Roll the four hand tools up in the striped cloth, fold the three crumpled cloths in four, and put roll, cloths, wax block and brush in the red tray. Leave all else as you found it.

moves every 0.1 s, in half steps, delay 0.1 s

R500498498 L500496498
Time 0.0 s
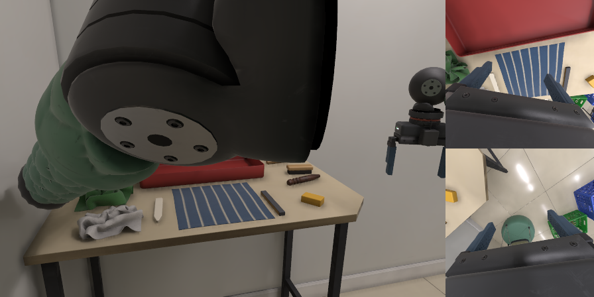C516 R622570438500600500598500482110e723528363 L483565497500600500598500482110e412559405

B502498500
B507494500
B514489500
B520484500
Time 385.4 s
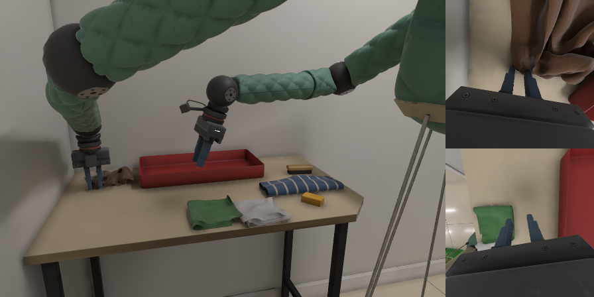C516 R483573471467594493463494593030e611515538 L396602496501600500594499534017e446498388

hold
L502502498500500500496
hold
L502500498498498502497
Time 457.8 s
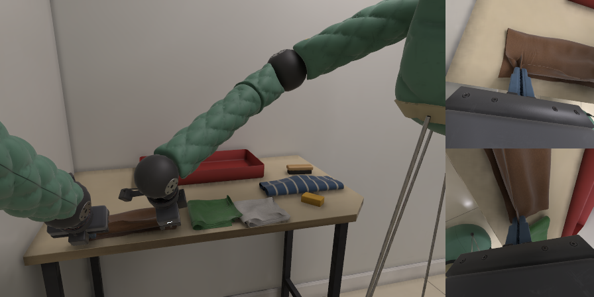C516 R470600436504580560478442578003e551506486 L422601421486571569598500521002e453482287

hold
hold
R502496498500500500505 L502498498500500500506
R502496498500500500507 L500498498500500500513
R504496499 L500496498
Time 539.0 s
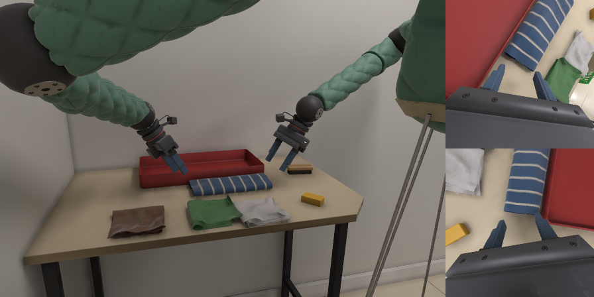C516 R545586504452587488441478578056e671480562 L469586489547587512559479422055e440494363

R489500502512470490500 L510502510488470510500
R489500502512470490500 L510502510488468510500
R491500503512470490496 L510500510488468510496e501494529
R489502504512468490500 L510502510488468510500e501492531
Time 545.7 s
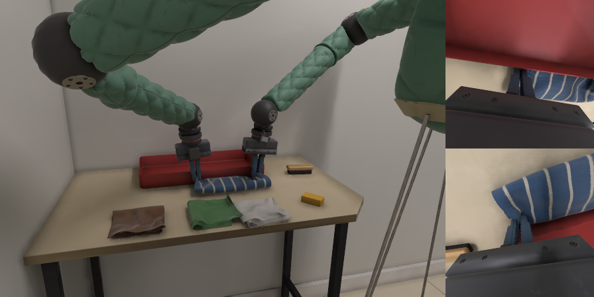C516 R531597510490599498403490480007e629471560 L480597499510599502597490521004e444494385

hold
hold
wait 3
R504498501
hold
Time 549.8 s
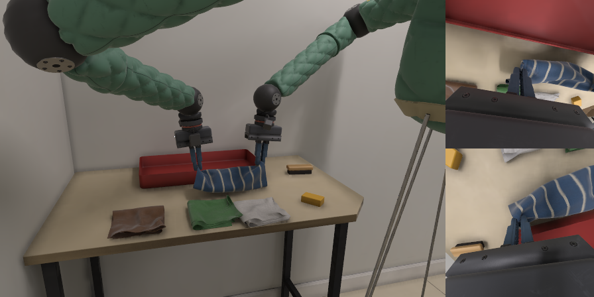C516 R533583500492599489403490480007e632465562 L482584490511599498597490521004e439487377

R505490485486500498500 L506492487492500499500
R505490485484500497500 L506492487492500499500
R505488485484498497500 L505492485492502499500
R507488485484498497500 L505492485492502499500
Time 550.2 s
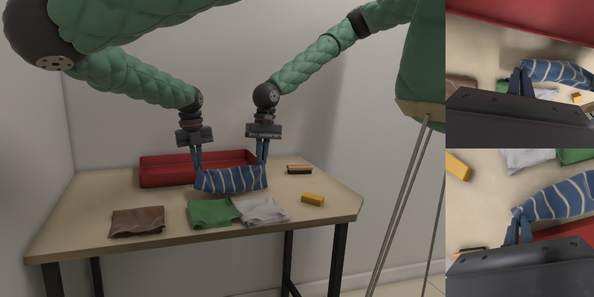C516 R534582497494597477402490481007e634467562 L483583487512599492597490521004e439487377

R505488485486500498500 L504492487492500499500
R505488485486500498500e500514498 L506492487492500499500
R506492487488498498500e498514498 L504494489494500499500
R506494491492498499500e498514498 L504496491496500499500
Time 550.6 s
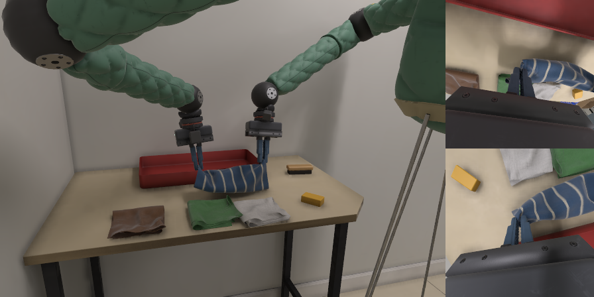C516 R534580494496594467402490481007e636468562 L484582484513598487597490522004e439486377

R503496494496500499500e494512497
L502496498498500500500
hold
hold
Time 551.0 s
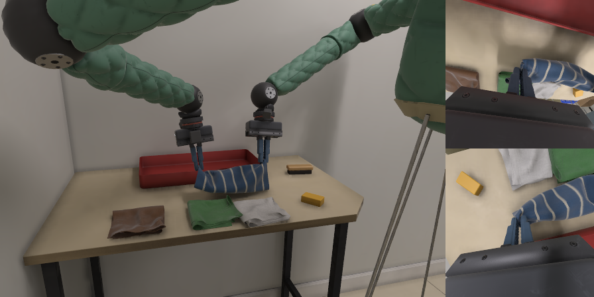C516 R534580493497593464402490481007e636468562 L484582483514598485597489522004e439486378

hold
R501498504502500500500 L501500504502500500500
R500500510504500501500 L500504510504500501500
R499504516508500501500 L499508516506500501500
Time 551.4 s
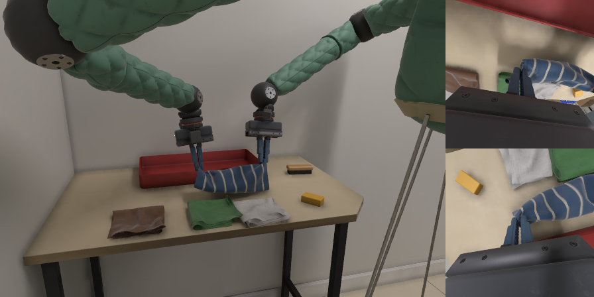C516 R534580494497594466402490481007e636468562 L483583485514598486597489522004e439487378

R498506522512500502500 L498510520506500503500e508508524
R498508524512500502500 L498512522506500503500e508506526
R498508522510502502500 L496512524508500501500
R498506524512502502500 L496512524508500501500
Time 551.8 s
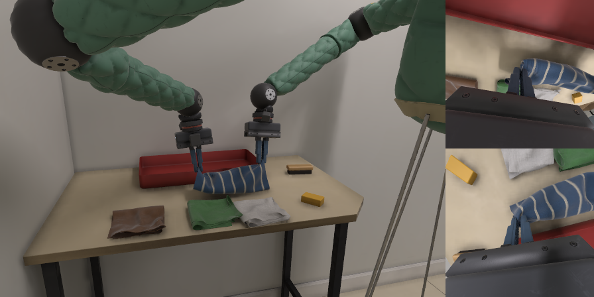C516 R533582499495596473402490481007e635467562 L482586489513599491597490521004e440488381

R498504524512500502500 L498512522506500501500
R498506520512500502500 L498512520506500501500
R499508518512500502500 L497512518506500503500
R499508516510500502500e484500497 L499512514506500503500
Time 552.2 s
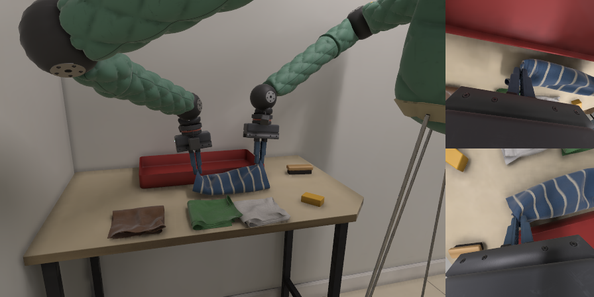C516 R532584504494598482403490480007e634466562 L481590494512599495597490521004e442490383

R499508514509500504500e486500498 L500514510504500501500
R500508512509500504500 L500514510504500501500
R500510510510502502500 L500512512504500501500
R500510512510502502500 L500514512504500501500
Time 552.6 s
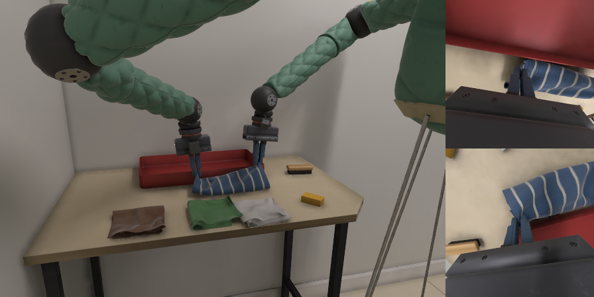C516 R531586507491599488403489480007e633465562 L481593497511599498597490521004e442492384

R500510512508500501500 L500514510504500501500
R500508512508500501500 L500512510504500501500
R500508510510500502500 L498512510504500501500
R501506508508500501500 L499510508504500501500
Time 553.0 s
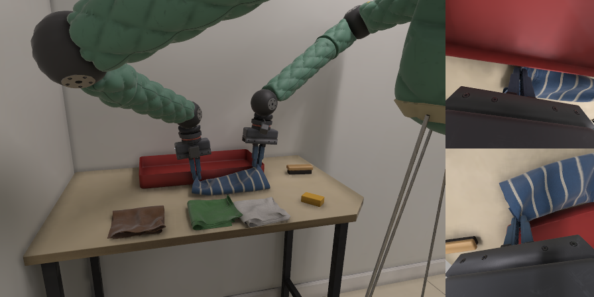C516 R531589510490599495403489479007e631466561 L480597500511599501597489521004e444495385

R501504506506500501500 L501506504
L502502502
hold
hold
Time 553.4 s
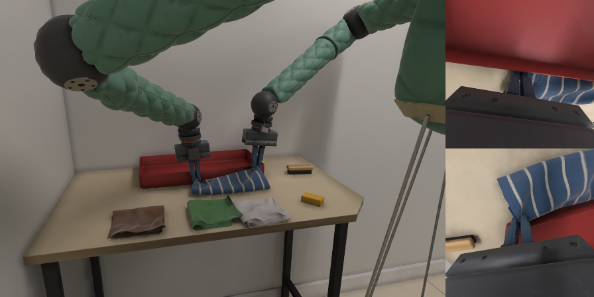C516 R531590511490599498403490479007e630466561 L480598500511599502597489521004e444495386

hold
hold
hold
L502498500
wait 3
L500496500500500502510
L496496499500500502513
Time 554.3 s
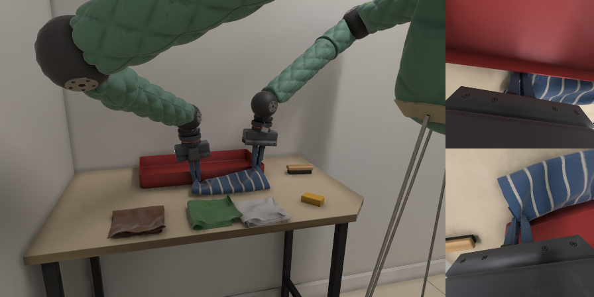C516 R531590511490599498403490479007e630466561 L480598501510599502597490521004e444495386

L494496497
L494498497500500500508
L494498497
L494494497
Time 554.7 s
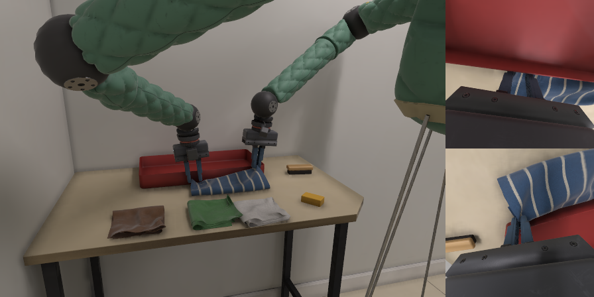C516 R531590511490599498403490479007e630466561 L478598500510599502597490521025e444495385

L495484493502502498500
L494474489502506498503e496488497
R502498498 L492470486502508498500
L496468489501508496500
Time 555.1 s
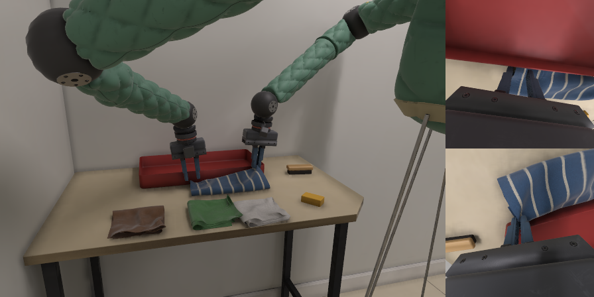C516 R531590511490599498403490479007e630466561 L476594498511599503598489517028e442492382

L496470489501508496500
L492470488502508498500
L489474484503516496500
L487476481505526495503
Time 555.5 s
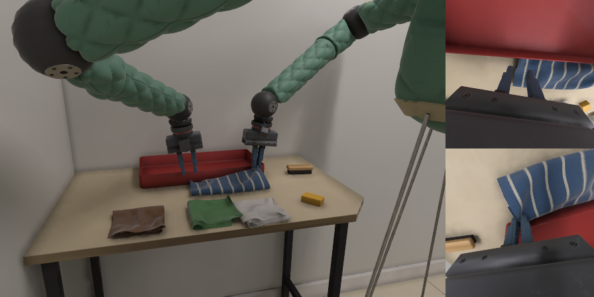C516 R531590511490599498403490479007e630466561 L474588496514599503599486508028e440489378

L483478481507530495500
L483478481507530495500
L483478481505530495500e496490491
L485480481505528495500e495490493
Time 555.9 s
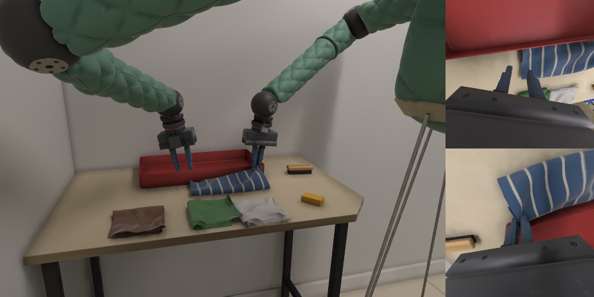C516 R531590511490599498403490479007e630466561 L471585492518598504598482488031e439488373

L492486488504516499500
hold
hold
hold
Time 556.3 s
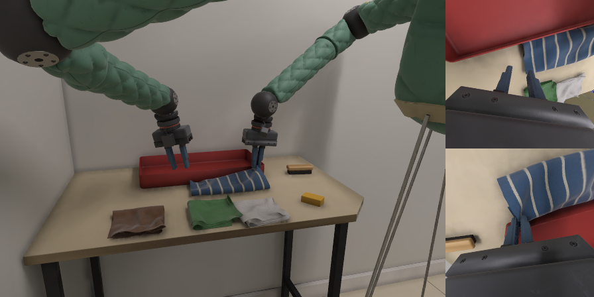C516 R531590511490599498403490479007e630466561 L469583490520598505596481477031e438485370

R502496498 L502498500502508498504
R501492494 L500500500507514495507
R501488492500500502500 L500502500512520492500
R501484492 L500504498516526493510
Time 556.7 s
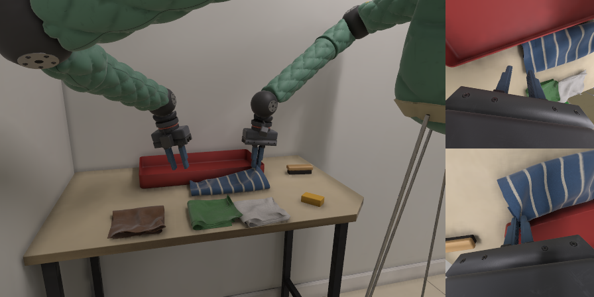C516 R530589510489599498403489479007e630465561 L468583490524597507592479467038e438487368

R504484491500500502500 L498504500518530493500
R504484491499500504500 L498504500518530491503
R501486492 L498502500516528491500
R501484492 L500504500516530491503
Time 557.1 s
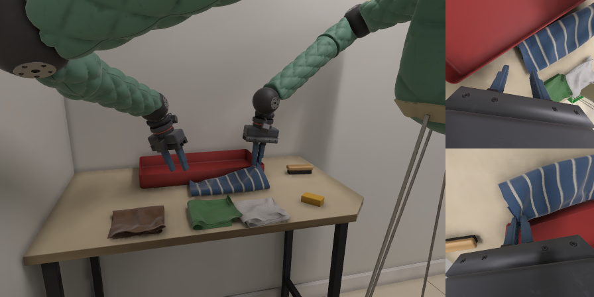C516 R530586509487599497403487479007e632465562 L467585490533594513581480445044e438490364

R502486488500500502500 L500504500518530491500
R504488489 L498504498518528491503e507518505
R504488487 L500502498516528491500
R504488487 L500500500516530491503
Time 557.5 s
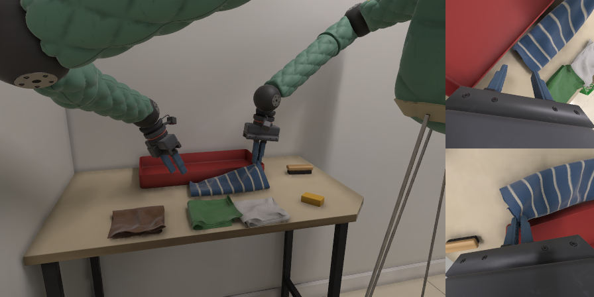C516 R530584506487599497403486479007e632464562 L467586490542589517567482428050e439492362

R504490487 L500504498516530491500
R504490487 L500504498518530491503
R505490485 L500502498518528491500
R505490485 L498502498516528491503
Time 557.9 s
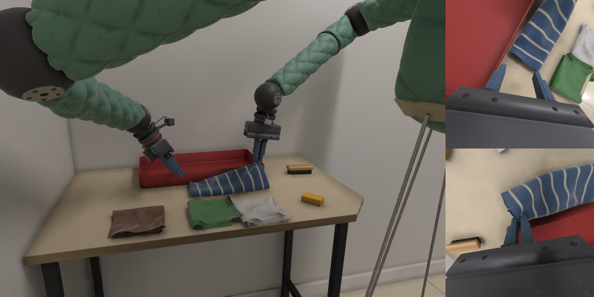C516 R531582503487599497403486479007e631463562 L466588490553583517545490411056e441498361

R505488485 L498502498516530491500
R504490487e486496498 L498502498516530493500e511522526
R504492489 L500502498513524494500
R504492491 L500500498511516496500
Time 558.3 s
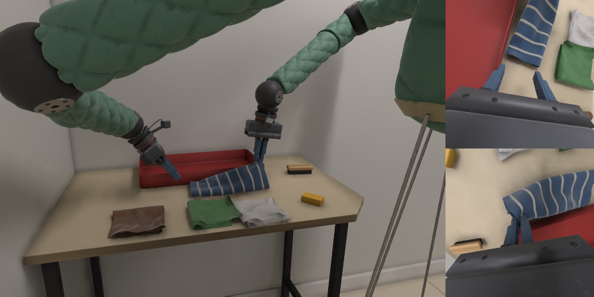C516 R531581501487599497403486479007e630462561 L465589489560578514526497404059e442501362

L502498498505508497500
hold
L504496499500500500500
hold
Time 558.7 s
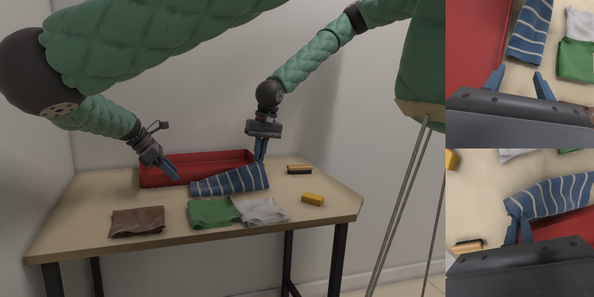C516 R531580500487599497403486479007e630462561 L465589489563577514521500402059e443502363

R502498498
R501496494504500503500 L502498500
R500494490508500503500
R499490484511502504500
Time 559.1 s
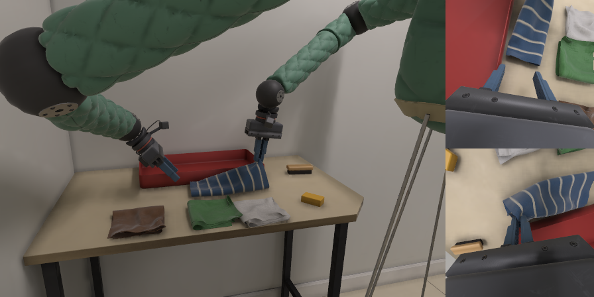C516 R531580499485599500403486479007e629462561 L465589489563577514521500402059e443502363

R498488479515502505500
R498488477515500505500
R498488479515500505500
R498488477517502505500
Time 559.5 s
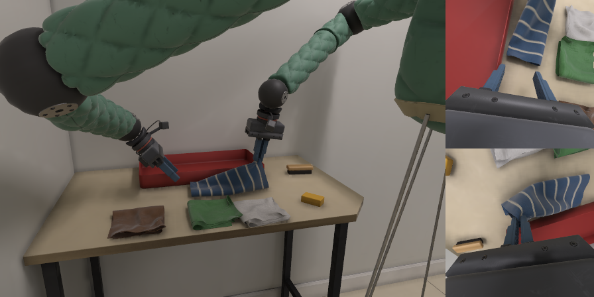C516 R530578494482598511404484478007e623462560 L465589489563576514521500402059e443502363

R498488477517502507500
R500490480515500507500
R502492480515500505500
R500496478514502502500e460506487
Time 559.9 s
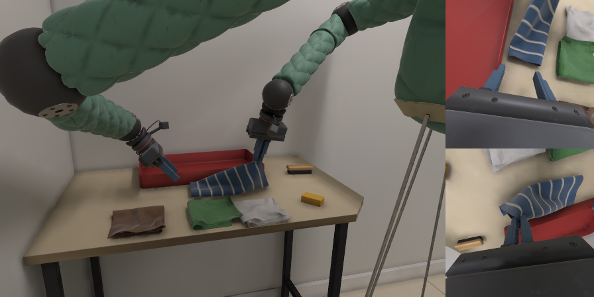C516 R529576490478595523404483477007e617464558 L465589489563577514521500402059e443502363

R502498478514502502500e462506487
R502498478514502502500e462510485
R504498478514502502500
R504500478513500504500
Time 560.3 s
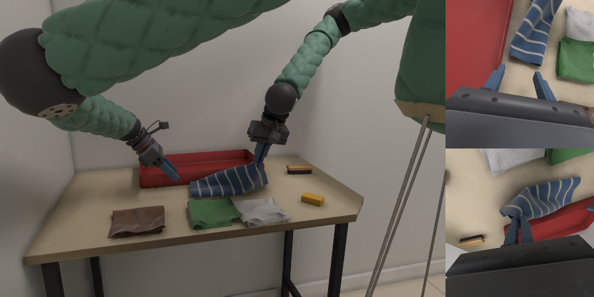C516 R529576485476591533404484477007e609465554 L465589489563577514521500402059e443502363

R502498478513500504500
R502498478514502502500
R504498478512502502500
R503498482510500502500
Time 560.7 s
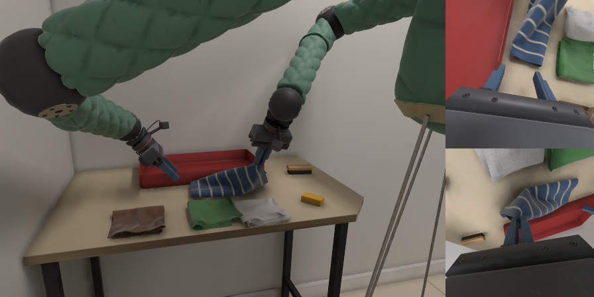C516 R529576480474587542404483476007e601468551 L465589489563577514521500402059e443502363

R502498488508500501500
hold
hold
hold
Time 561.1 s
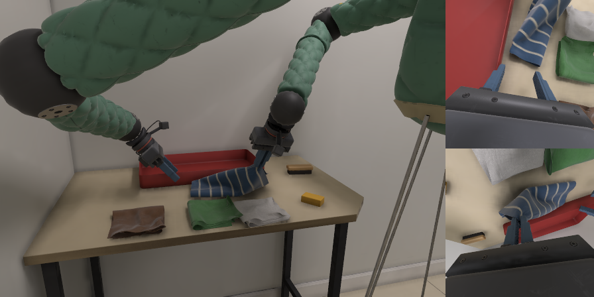C516 R529577479474585545405484475007e599469549 L465589489563577514521500402059e443502363

hold
L512494500501504504497
L522490502502508511500
L531486506505512515500
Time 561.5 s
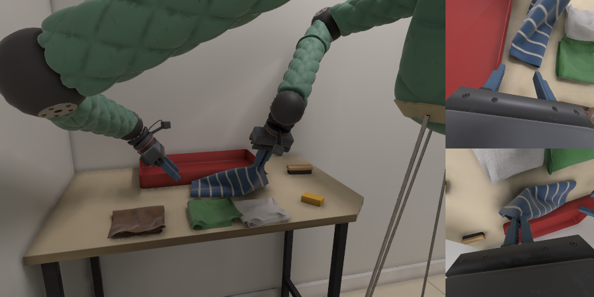C516 R529576479474585545405484475007e599469549 L467589489561579512518502402056e443502363

L539482507507516518496e498486524
L544482506507518519500
L546482506506518521500
L545482508506516521500
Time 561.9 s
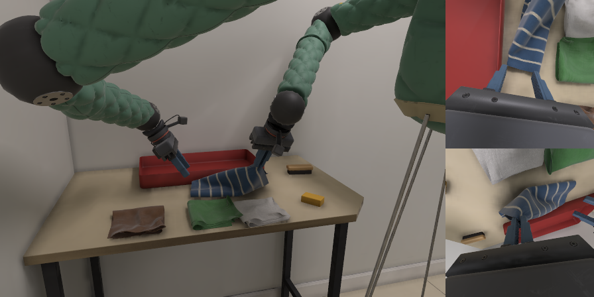C516 R529577479474585545405484475007e599469549 L476585491550586510505508400052e441498366

L543484508507518519500
L539488507507518519500
L540492505505518519497
L540498505505520519500
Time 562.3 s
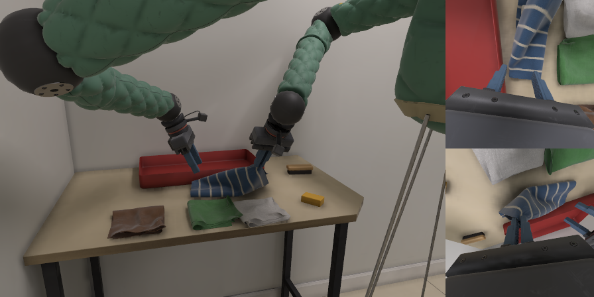C516 R529576479474585545405484475007e599469549 L484583493538592508490513401052e441495369

L537504507503520519500e504494543
L536506504503520519500
L534506504503520519500
L528508503501516516500
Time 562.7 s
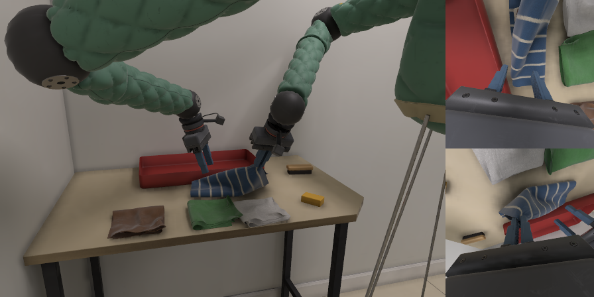C516 R529576479474585545405484475007e599469549 L492585494525597505473512405049e441493376

L522512504502510513500
L514518502501506506500
L508520499
L504522499
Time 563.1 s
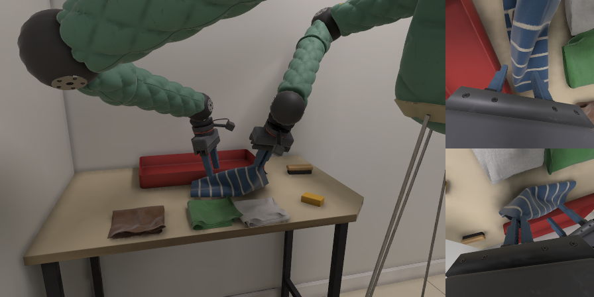C516 R529576479474585545405484475007e598469549 L495589495520598504467511406049e442495380

L504522499
L504516499
L504510501
hold
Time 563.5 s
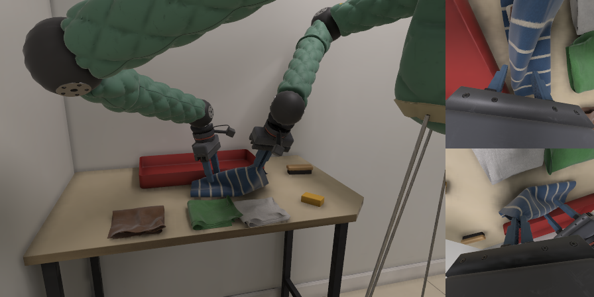C516 R529576479474585545405484475007e598469549 L495594495520598504467511406049e443497380

L502500498
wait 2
L502496500500500500491
hold
L504498499
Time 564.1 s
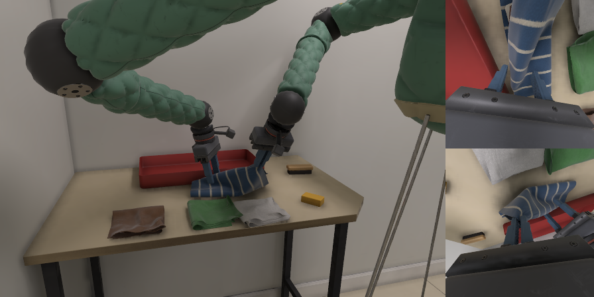C516 R529576479474585545405484475007e598469549 L495594495520598504467511406049e444497380

hold
L502498498
L502498500500500500491
hold
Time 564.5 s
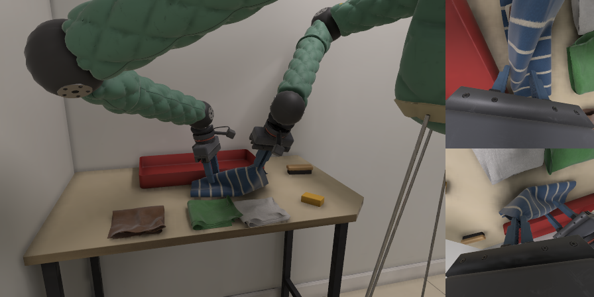C516 R529576479474585545405484475007e598469549 L495594495520598504467511406032e444498380

L502498498
L502498498500500500491
hold
hold
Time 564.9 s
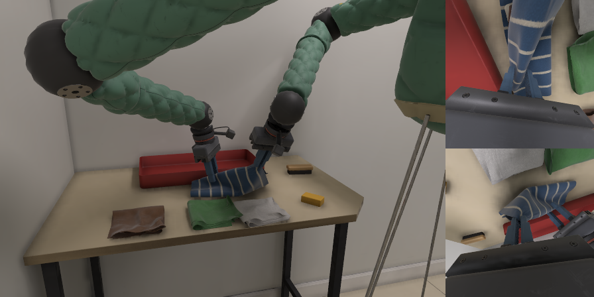C516 R529576479474585545405484475007e598469549 L495594495521598504467511406022e444498380

L502498498500500502490
L502498498500500502490
L502496498500500500494
L502496498500500500494
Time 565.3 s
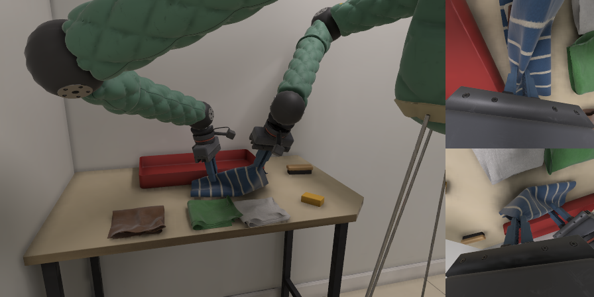C516 R529576479474585545405484475007e598469549 L495595494520598504467511406004e444498380

L502498498500500500495
hold
hold
hold
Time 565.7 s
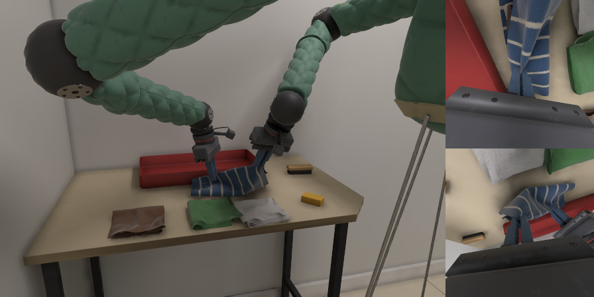C516 R529576479474585545405484475007e598469549 L495595494520598504467511406002e444498380

hold
L504496499
L504494499
L500488498500496500500
L498482498500494500500
